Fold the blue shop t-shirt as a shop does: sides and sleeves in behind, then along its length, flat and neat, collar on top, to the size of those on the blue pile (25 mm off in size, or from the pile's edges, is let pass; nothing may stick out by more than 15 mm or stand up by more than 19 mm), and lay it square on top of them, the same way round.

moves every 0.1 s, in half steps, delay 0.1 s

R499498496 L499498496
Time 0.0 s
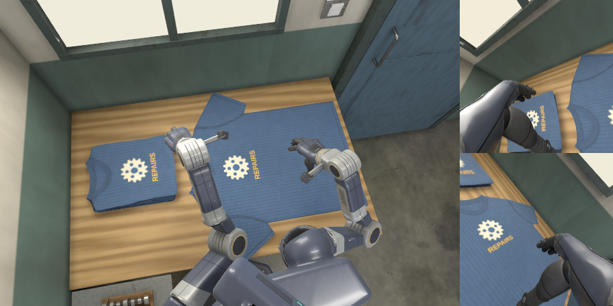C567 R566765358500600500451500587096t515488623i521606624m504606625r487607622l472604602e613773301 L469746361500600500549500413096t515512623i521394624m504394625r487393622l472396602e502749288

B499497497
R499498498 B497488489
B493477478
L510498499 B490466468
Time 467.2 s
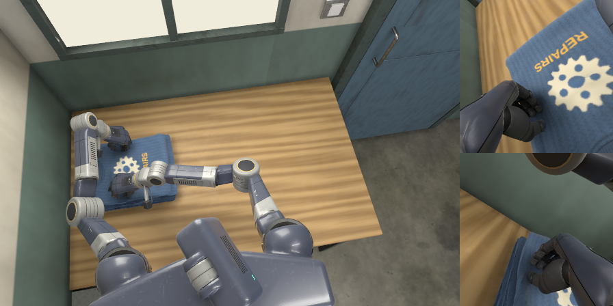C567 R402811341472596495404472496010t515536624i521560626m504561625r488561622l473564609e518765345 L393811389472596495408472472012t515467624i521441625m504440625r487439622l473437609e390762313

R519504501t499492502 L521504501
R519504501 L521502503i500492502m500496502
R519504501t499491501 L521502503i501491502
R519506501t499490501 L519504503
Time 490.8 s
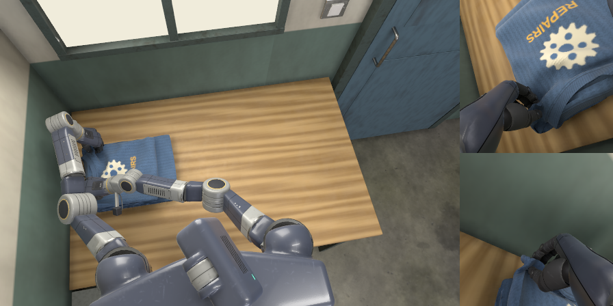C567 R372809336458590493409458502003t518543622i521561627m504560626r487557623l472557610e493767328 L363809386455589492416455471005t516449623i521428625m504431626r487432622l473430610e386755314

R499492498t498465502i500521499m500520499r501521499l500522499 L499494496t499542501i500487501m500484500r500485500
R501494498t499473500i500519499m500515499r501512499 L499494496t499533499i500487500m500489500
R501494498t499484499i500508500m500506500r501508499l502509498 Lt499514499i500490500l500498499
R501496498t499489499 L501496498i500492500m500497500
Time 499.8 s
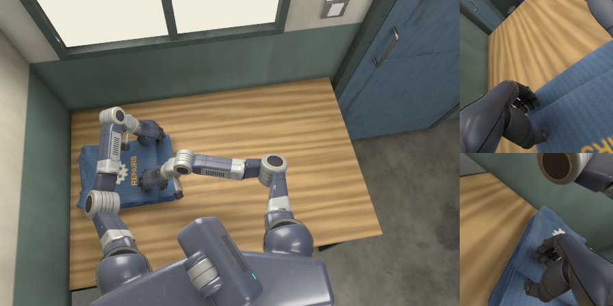C567 R433809347488599498402488487042t515518624i521575626m504575625r488576621l472578609e541766349 L425809395488599497403488479042t515482624i521425626m504424626r487424622l472422609e401767319

R501502498
L501498498
hold
hold
hold
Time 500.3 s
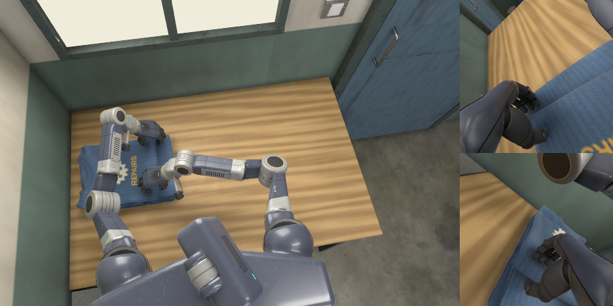C567 R433810347488599498402488486042t515518624i521575626m504575625r488576621l472578609e541766349 L425809395488599497403488479042t515482624i521425626m504424626r487424622l472422609e401767319

R501500498 L501500498
R501502498 L502502499
R501504498 L502504499
R501504498 L501504498
R501504498 L501504498
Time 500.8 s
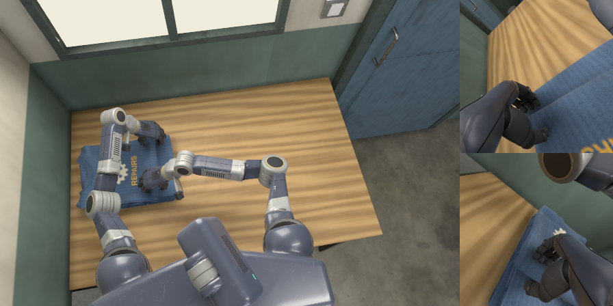C567 R433811346488599498402488486042t515518624i521575626m504575625r488576621l472578609e541767348 L425811395488599497403488479042t515482624i521425626m504424626r487424622l472422609e401768319

R502504499 L501504498
R502504499 L503504497
R501504498 L501502498
R501504498i501500500 L501502498
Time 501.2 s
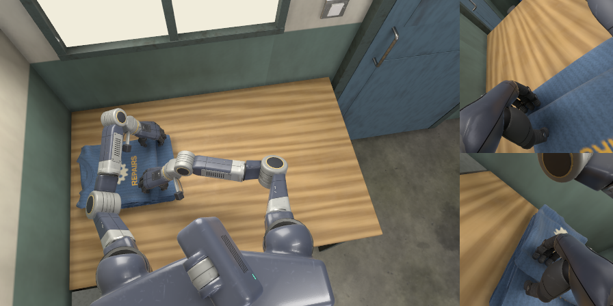C567 R433811346488599498402488486042t515518624i521575626m504575625r488576621l472578609e541767348 L425812395488599497403488479042t515482624i521425626m504424626r487424622l472422609e401768319

L501502498
R501502498
R501502498 L501502498
L501504498
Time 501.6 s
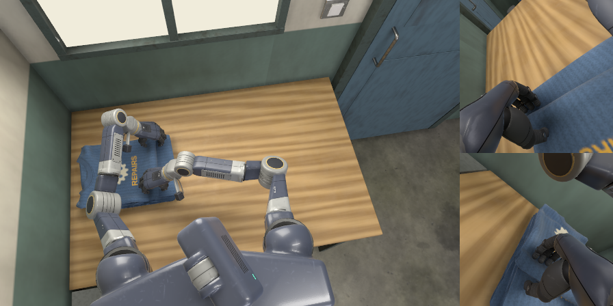C567 R433812346488599498402488487042t515518624i521575626m504575625r488576621l472578609e541768348 L425812395488599498403488479042t515482624i521425626m504424626r487424622l472422609e401768319

R502502499
L501504498
R501502498
hold
L499504498
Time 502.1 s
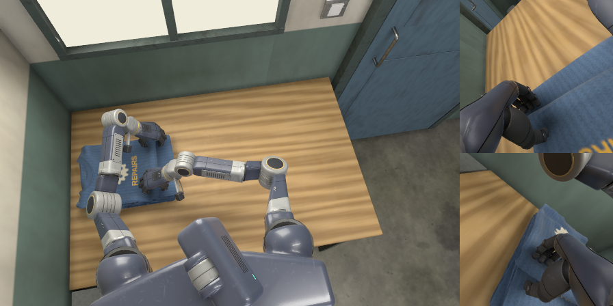C567 R433812346488599498402487486042t515518624i521575625m504575625r488576621l472578609e541768348 L425813395488599498403488479042t515482624i521425626m504424626r487424622l472422609e401768319

Ri499500499
hold
Rm499500501
R500502500i500499500 Lt501500501i500499500
hold
Rt500501500m500498500r500499500l500498500 Lt501499501i500502500m500502500r500502500l500502500
R502502499t500504501i500496501m500495500r500495500l500495500 Lt500494500i500505500m500506500r500506500l500505500
Rm500495500l500495500 Ll500505500
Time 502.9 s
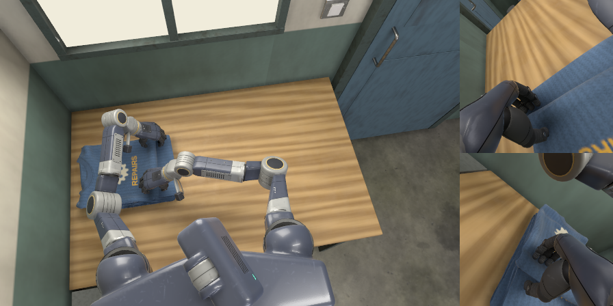C567 R432812346487599498402487486040t515519624i521574625m504574625r488575622l472576609e541768348 L425813395488599498403488479039t515481625i521427626m504427626r487426622l472424609e401768319

R502502499t500504500i500496500m500495500r500495500l500495500 Lt500493500i500506500m500506500r500506500l500505500
Rt500506500i500494500m500494500r500495500l500495500 Lt500493499i500505500m500506500r500506500l500505500
Ri500494500m500494500r500495500l500495500 Lt500492499i500506500m500506500r500506500l500505500
Rt500505500i500494500m500494500r500495500l500495500 L504502499t500497499i500506500m500506500r500506500l500505500
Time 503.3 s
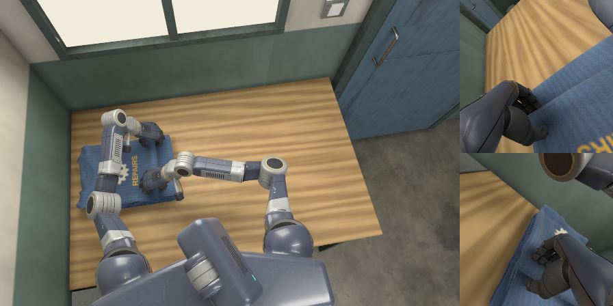C567 R432812346487599498402487486031t515525625i521571626m504571626r488569621l472570609e541768348 L425813395488599498403488479030t515478625i521433626m504433626r487433622l472430609e401768319

R504502499499500498500t500505499i500493499m500499499r500495500l500495500 Li500506500m500506500r500506500l500505500
Rt500505499i500493499r500495500l500495500 Li500506500m500506500r500506500l500505500
Rt500505500i500493500r500495500l500495500 Li500506500m500506500r500506500l500505500
Rr500495500l500495500 Lt500497500i500506500m500506500r500506500l500505500
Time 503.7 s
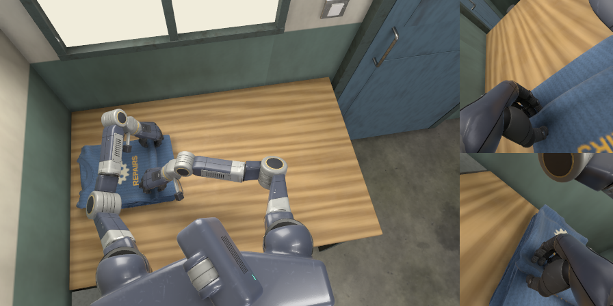C567 R432812346487599498402487486023t515530624i521566626m504570625r488563622l472564609e541768348 L425813395488599497403488479024t515479625i521440626m504440626r487440622l472436609e401768319

Rt500503500i500498499r500495500l500495500 L501500498i500507499m500506499r500506500l500505500
Rt500505500r500494500l500494500 Li500507499m500507499r500506499l501505500
Rt500506500r500494500l500494500 L502502499i500507499m500506499r500506499l501505500
Rr500493499l500494500 Lm500506499r500506500l500505500
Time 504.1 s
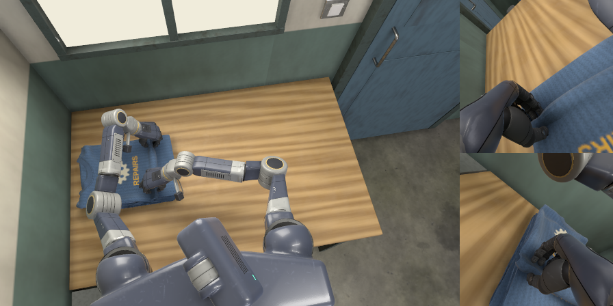C567 R432812346487599498402487486019t515534625i521567626m504570625r488558623l472556609e541768348 L425812395488599497403488479018t515480625i521447626m504448626r487449621l473443609e401768319

Rt500506499i500498499r500493499l500494500 Li500506499m500506500l500505500
Rt500507499r500492499l500494500 Lt501483497i499506498m500503498l500506500
Rt500507499i500499500r500493499 Lt503468491i498513494m501507496
R504502499t501507499i501500500r500498499 Lt505457484i497519491m501510494
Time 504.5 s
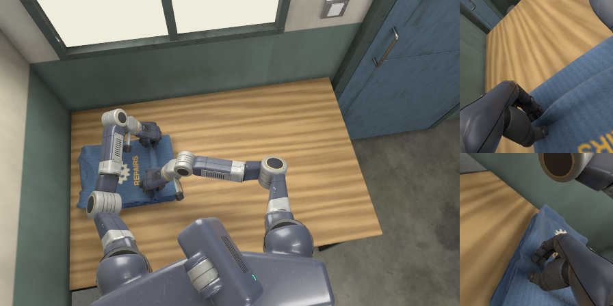C567 R432812346487599498402487486016t514537625i521567625m504569625r487554623l472550610e541768348 L425812395488599498403488479011t515476625i521451625m504451626r487453622l472449609e401768319

Rt501508499 Lt505459482i498519490m501511494
Rt501508499 Li498520490m502512494
Ri500499500 Lt505463483i497523489m504513494
Rt502511496i499494499m500498500r501508499l499510500
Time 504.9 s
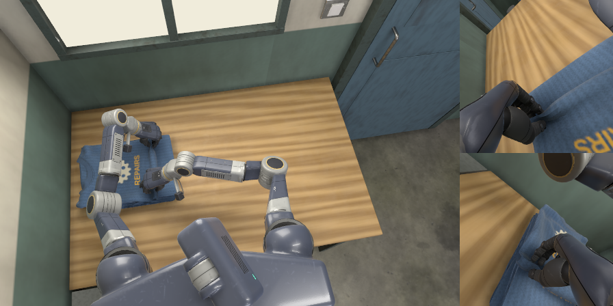C567 R433812346488599498402487486013t514540625i521569626m504570625r487555623l472549609e541768348 L426812395488599498403488479004t515468624i522450626m503450626r487453622l472451609e401768319

Rt504524489i499486496m501493498l500516500 Lt504463483m502514493
Rt506535480i499479493m501490497 Lt505461482
Rt506532481i499479493m501491497 L499502498
Rt505529482r500497499
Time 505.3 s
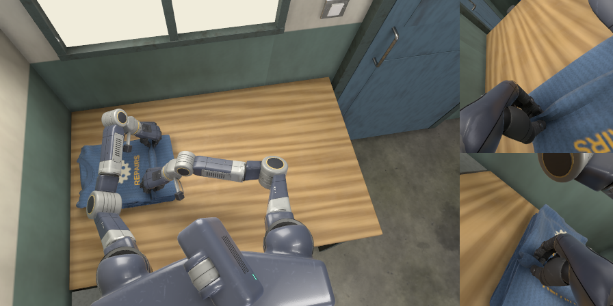C567 R433812346487599498402487486003t515549622i521567625m504567625r488563622l472564609e541768348 L426812395488599498403488479003t515469624i521450625m503451627r487453622l472451609e401768319

Rr500495498
hold
hold
R502502499
hold
R502504499
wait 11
R502500499
R502498499 L499500498
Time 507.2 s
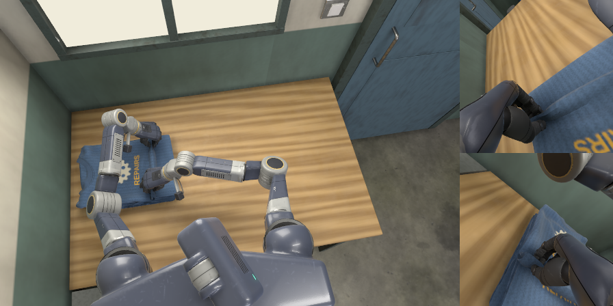C567 R432812346487599498402487486003t514549622i520567625m505567625r487562621l472565609e541768348 L426812395488599498403488479003t515468624i521450625m504450627r487452622l472451609e401768319

R504496499 L501494498
R504490499 L502490499i497523488
R504486501 L502488499
R506486500 L506486500
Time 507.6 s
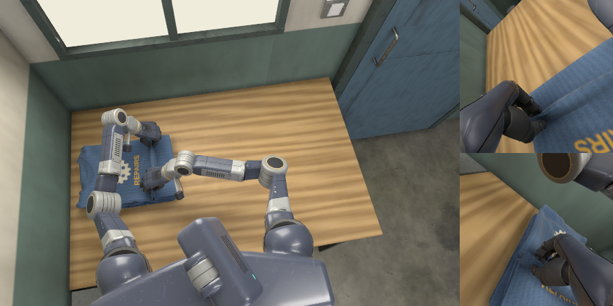C567 R433810347488599498402488486003t514549622i520567625m505567625r487562621l472565609e541767348 L425811395488599497403488479003t515468624i521450626m504450627r487452622l472451609e401768319

R508490500 L508488500501500502500
R508494500499500502500 L511492501
R511498501499500504500 L511496501501502504500
R513498501 L511498501
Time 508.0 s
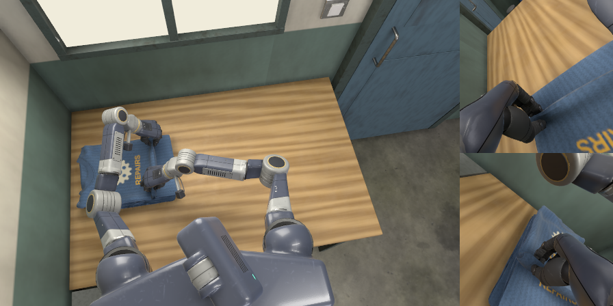C567 R434809347487599497402487486002t514549622i520567625m505567625r487562621l472565609e543767348 L427809395487599497403487479003t515468624i522450626m504450627r487452622l472451609e402767320

R515498500501500502500 L513498501499500504500
R517500502499500504500 L515498502
R517500502 L517500502499500504500
R519498501499500502500 L519500501
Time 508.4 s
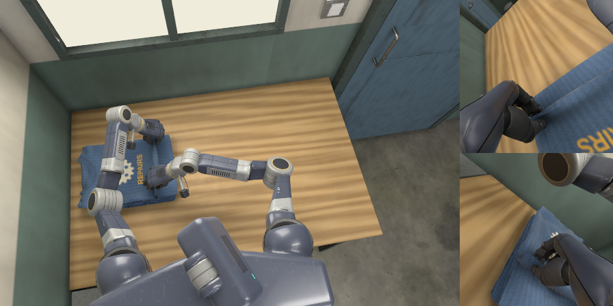C567 R437809348485599497402484486002t514549622i520567625m505567625r487562621l472565609e546769347 L429809396485599497403484479003t516468624i522450626m504450627r487452622l472451609e403767321

R521500503499500502500 L519498503501500504500
R523500502501500504500 L519498503501500504500
R523500502e523502494 L522498505499502504500
R521500503499500502500 L521498503
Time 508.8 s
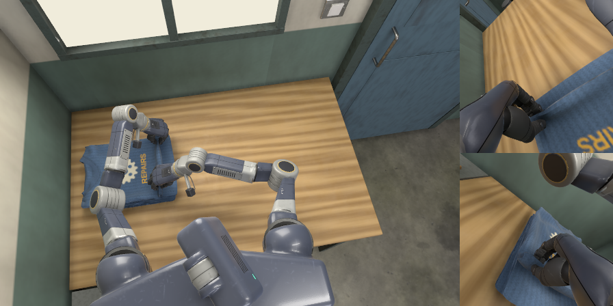C567 R441809349482598497403482486002t514550622i520567625m505567625r487562621l472565609e552771345 L433809397481598497404481479003t516468624i522450626m504450627r487452622l472451609e406766323

R519500501 L519498503501500502500
R516500500 L515500502501500502500
R513500501 L510498499501500502500
R508500500501500502500 L506498498
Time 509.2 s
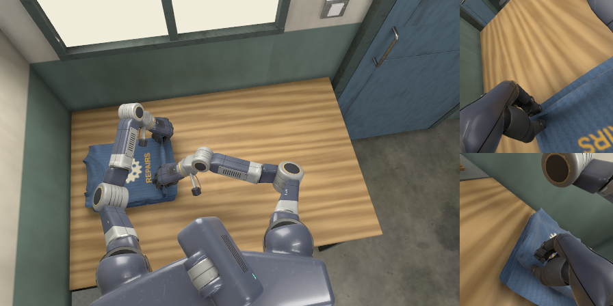C567 R445809350481598496403481487002t514550622i520567625m505567625r487562621l472565609e556772344 L436809398479598496404479480003t516468624i522450626m504450627r487452622l472451609e407765324

hold
hold
hold
hold
hold
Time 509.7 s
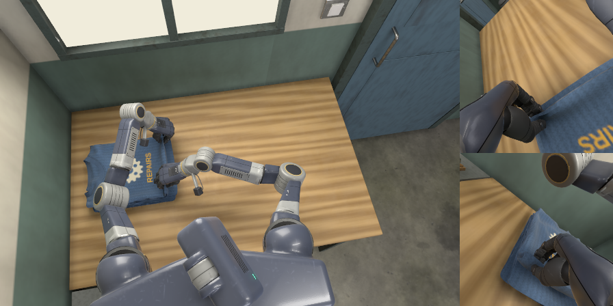C567 R445809350480598496403480486002t514550622i520567625m505567625r487562621l472565609e556772344 L437809398479598497404479480003t516468624i522450626m504450627r487452622l472451609e408765324

hold
hold
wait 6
L502498499
hold
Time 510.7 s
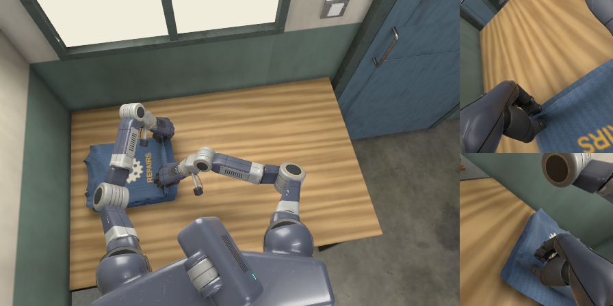C567 R445809350480598496403480486002t514550622i520567625m505567625r487562621l472565609e556772344 L437809398479598497404479480003t516468624i522450626m504450627r487452622l472451609e408765324

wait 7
R501498498
hold
hold
R504500499501500498500 L502500499
R506502498501500496500 L504500499501500498500
R506502500501500496500 L506500500501500496500
R507502502501500496500 L508502500500500494500
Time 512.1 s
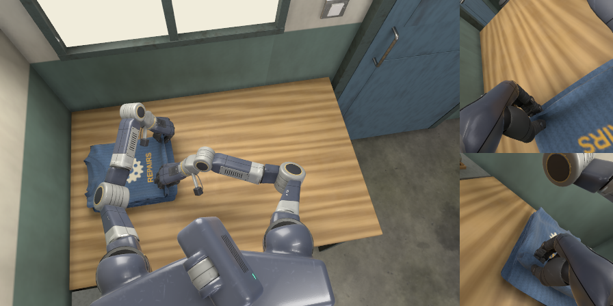C567 R446809350482598496403481486002t514550622i520567625m505567625r487562621l472565609e556772344 L437810399480598497404480480003t515468624i522450626m504450627r487452622l472451609e408765324

R508502500500500494500 L508502500500500494500
R508502500500500494500 L508504500502500493500
R508502500502500493500 L509504502502500493500
R508504500502500493500 L508502500500500494500
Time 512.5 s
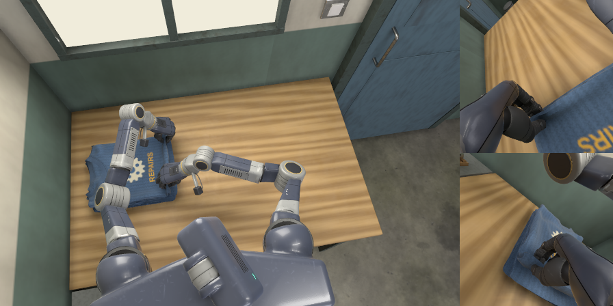C567 R448810350486599497402485486002t514549622i520567625m505567625r487562621l472565609e556770345 L439811399485599497403485480003t515467624i522450626m504450627r487452622l472451609e408766324

R508504500500500494500 L508502500501500496500
R507502502 L506502500501500496500
R504502501501500498500
R504500499 L504500499
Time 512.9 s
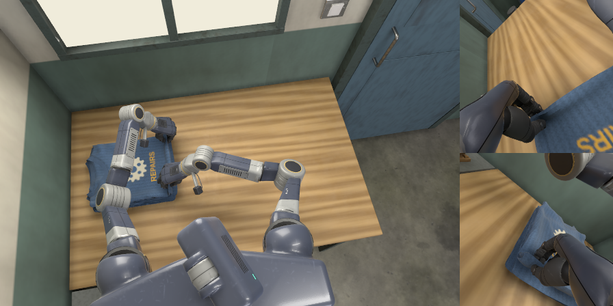C567 R449811351490599498402489486003t514549622i520567625m505567625r487562621l472565609e556769346 L440811400489599498403489479003t515467624i522450626m504450627r487452622l472451609e409767324

hold
hold
hold
R504498499 L503496497
R504496499t504520489i500485495m500495498r501500500l500503500 L506494498t503470487i497516492m501507494r500496500l498495501
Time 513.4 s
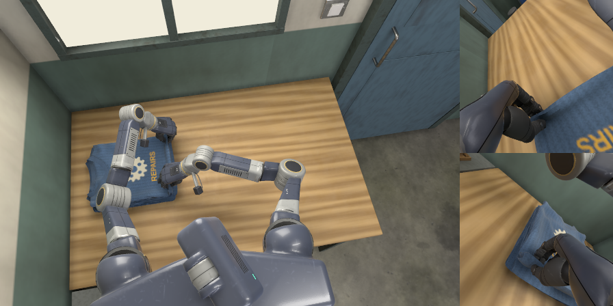C567 R449811351490599498401490486003t514549622i520567625m505567625r487562621l472565609e556769346 L441811400489599498403489479003t515467624i522450626m504450627r487452622l472451609e409767324

R506494498t502493500i501499499m499506500r500511501l500510501 L506494498t501493497i499494500m500488499r498479502l496482503
R506494498t501469503i501513500m499515501r500519501l500516500 L506494498t500517501i500472501m500469501r499467501l498471502
R504496499t501461503i501517501m499517501r500516501l499517500 L506494498t499525501i498469500m500471500r499470500l501472499
R504496499t500465501i500517500r500512500l500512499 L506496498t499529501i498473498m501481498r502484498
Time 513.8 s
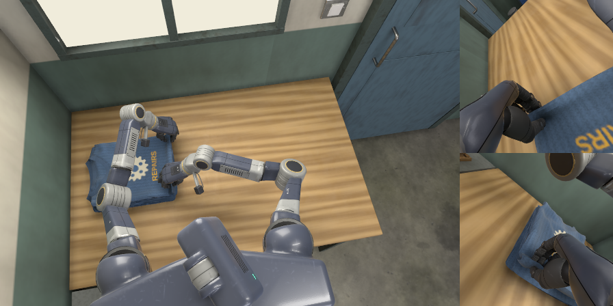C567 R450810351490600498401490486015t515541623i521569625m504573625r487572622l472574610e556769346 L442810400489599498403489479014t516467623i522440627m504437627r485433624l469434612e409766324

R504496499t500483500i500507500m500505500r500507499 L504496499t499513499i499488498m501491497r502493498l502491498
R504496499t500495500 L504496499t500503499i500497499l502494499
R504496499 L506496498t500498500m500498500
R504496499t500501500 L506496498
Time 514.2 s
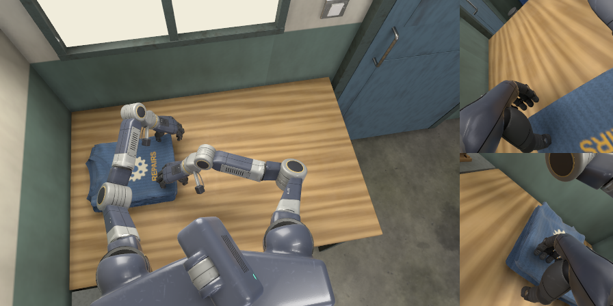C567 R451809351490600498401490486062t515508625i521585626m504585625r487584621l472586609e557769346 L443810400489599498403489479062t515492624i521415625m504416625r487416622l472415610e410766325

R504496499 L506494498
R506496498
L506496498
R503496497 L506496498
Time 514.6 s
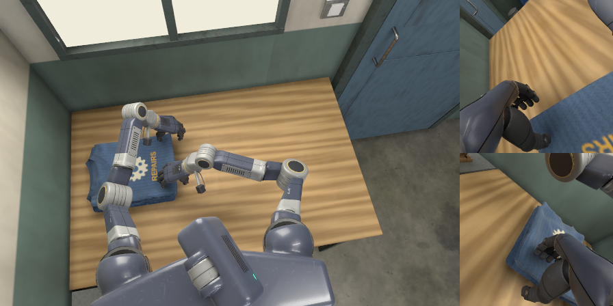C567 R452809352490600498401490486061t515509625i521585626m504585625r487585621l472586609e558768345 L444809400489599498403489479060t515491624i521415625m504416625r487415622l473413609e410766325

R504496499 L506496498
R504496499 L504496499
R504496499 L504494499
R504496499 L506494498
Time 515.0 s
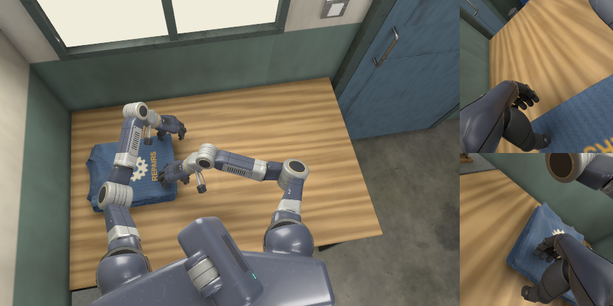C567 R453808352490600498401490486061t515509625i521585626m504585625r487585621l472586609e558768345 L445809400489599498403489479060t515491624i521415625m504416625r487415622l473413609e411766325

R504496499e503492503 L506496498
R504496499 L504496499
hold
R501498498 L501498498
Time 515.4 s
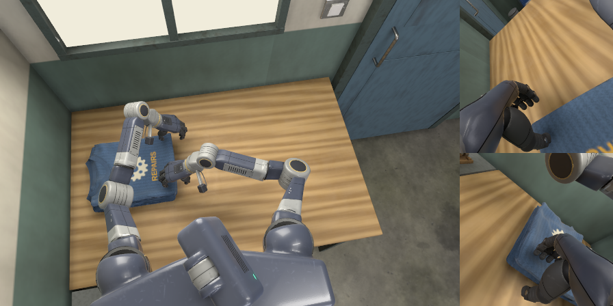C567 R453807352490599498401490486061t515509625i521585626m504585625r487585621l472586609e559767346 L446808401489599498403489480060t515491624i521415625m504416625r487415622l473413609e411765326

hold
hold
R501496498 L501496498
R501492498 L501490498
R499484498 L501482498
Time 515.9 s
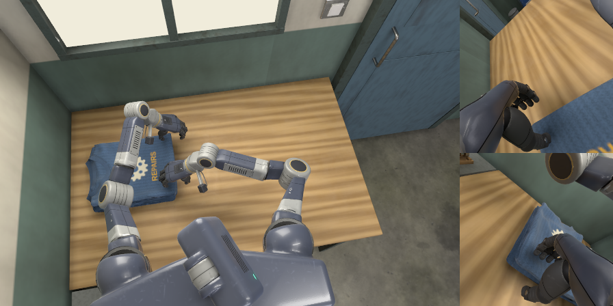C567 R454807352490600498401490486061t515509625i521585626m504585625r487585621l472586609e559767346 L446807401489599498403489479060t515491624i521415625m504416625r487415622l473413609e411765326

R499478498 L499474496
R499472498 L499468496
R501468498 L499464498
R503468497499504498500 L498464499
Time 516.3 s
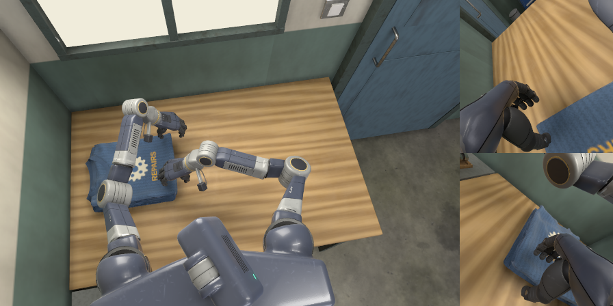C567 R453802352490600498401490486061t515509625i521585626m504585625r487585621l472586609e559765347 L446802401489599498403489479060t515491624i521415625m504416625r487415622l473413609e410764326

R505470495498510499500 L491466496
R511474487498516499500 L476468494501498502500e482482501
R519476478499522498500 L463470491501498504500
R527480470499524498500e530486496 L449472488
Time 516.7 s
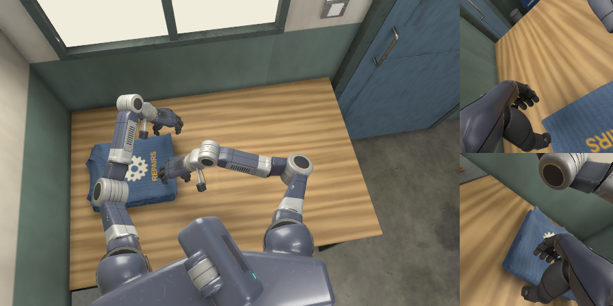C567 R455796350491600498400491495061t515509625i521585626m504585625r487585621l472586609e560762348 L442794400488599498403488479060t515491624i521415625m504416625r487415622l473413609e408760327

R533482467499524498500 L441474488499498502500
R532484465498524499500 L433478488499498504500
R528488464498524499500 L429480488499498504500
R522492465499524498500 L426482486
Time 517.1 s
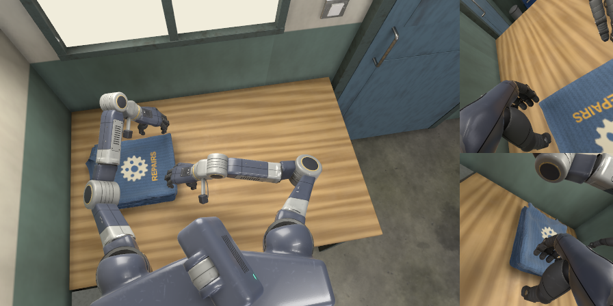C567 R463792342492600499402492517061t515509625i521585626m504585625r487585621l472586609e568761346 L426789398485599498404485477060t515491624i521415625m504416625r487415622l473413609e401757324

R515494471499522498500 L428484486501498502500
R510498475501522502500 L432486487501498504500
R506500476503522505500 L437488487499498504500
R506500476505522505500 L441488486
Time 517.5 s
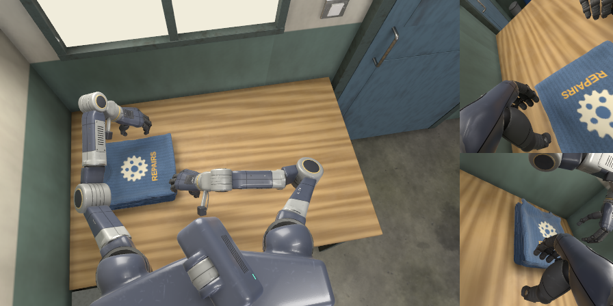C567 R465791337491600500405491531061t515509625i521585626m504585625r487585621l472586609e569763345 L412786395484599498404484476060t515491624i521415625m504416625r487415622l473413609e396755322

R505500478505522505500 L441488486501498502500
R503500479506522507500 L441490488501498502500
R501500479506522507500e484520496 L443492488501498502500e482476494
R501502481506522507500e481518497 L441492486
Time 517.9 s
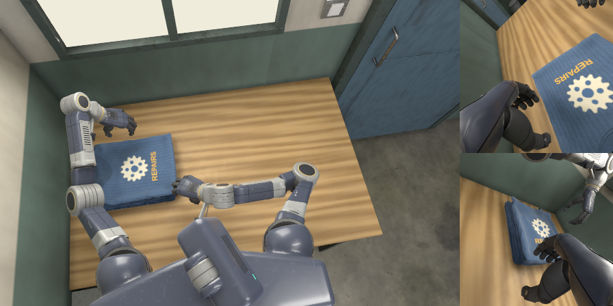C567 R466791333487599506413485547061t515509625i521585626m504585625r487585621l472586609e567768342 L399784393483598497405483475060t515491624i521415625m504416625r487415622l473413609e392752320

R501502481506522507500 L441492486501498502500
R500502484506520507500 L445492487499498504500
R498500486505518505500 L449494488
R497502488503516503500 L456494491
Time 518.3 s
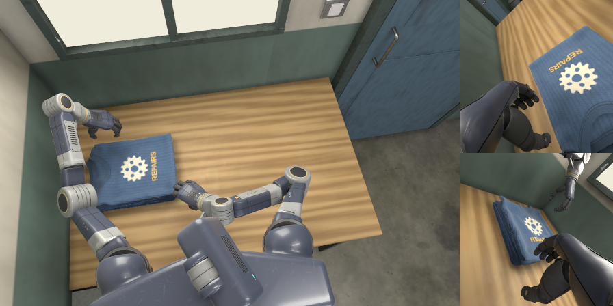C567 R465792330483598513422479559061t515509625i521585626m504585625r487585621l472586609e562773341 L386783391481598497405481474060t515491624i521415625m504416625r487415622l473413609e388748318

R497502490503514503500 L463496491501498502500
R498502492503512503500 L469496493
R498502492503510503500 L478498493
L486498495
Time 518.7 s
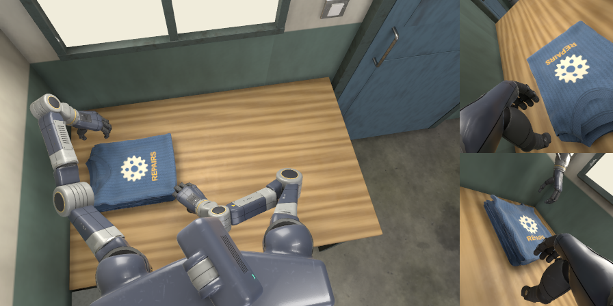C567 R464792329482597517430475567061t515509625i521585626m504585625r487585621l472586609e556777340 L377782389480598497406480473060t515491624i521415625m504416625r487415622l473413609e387744318

R501500498501504502500 L493498496
R501500498500502500500
L501498498
hold
